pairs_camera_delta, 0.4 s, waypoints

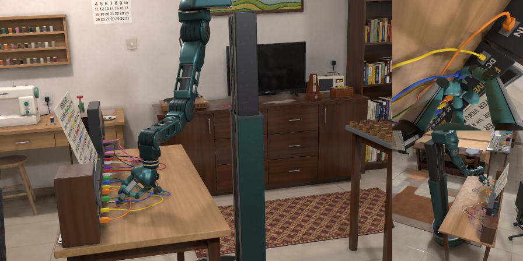R -256 247 1561, -65 76 4, -73 -61 -30, 22, tips 0 29 106, 13 8 150, -12 7 149. Base. Camera 628, -5 -97 -23

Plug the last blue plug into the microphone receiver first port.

position x=-6 y=+6 z=+1 rotation rx=-0.3 ry=-0.1 rz=-0.3 grip=-15 thumb thumb_x=+0 thumb_y=+0 thumb_z=+0 index index_x=-18 index_y=-10 index_z=-11 middle middle_x=+17 middle_y=-10 middle_z=-11 | base forward=+0 left=+0 turn_left=+0.0
